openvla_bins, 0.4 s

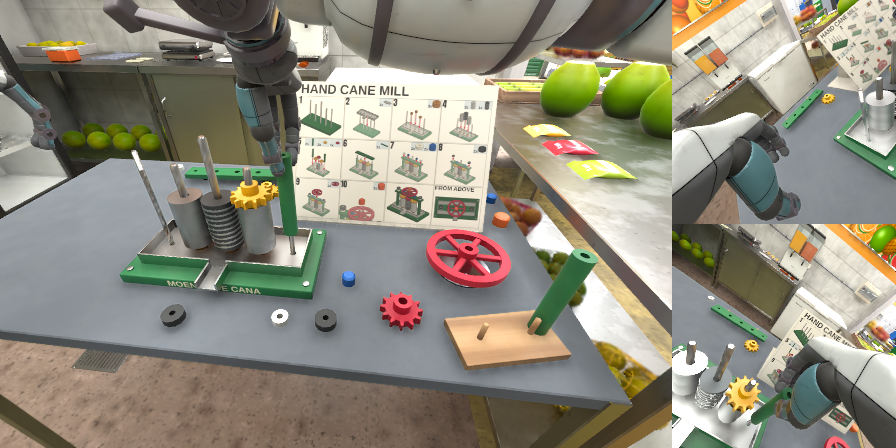R -85 -99 444, 3 80 60, 11 -60 79, 13, tips 21 42 153, 33 72 154, 9 78 155. L -534 -127 486, 0 80 60, -38 55 -74, 62, tips 21 -17 153, 34 -99 155, 9 -99 154. Base. Head 7 36. Camera 397, 0 -81 -59

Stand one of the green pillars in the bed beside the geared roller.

128 155 147 128 128 128 0 128 128 128 128 128 128 128 128 128 128 128 128 128 128 128 133 128 128 128 128 128 128 128 128 128 128 128 128 128 128
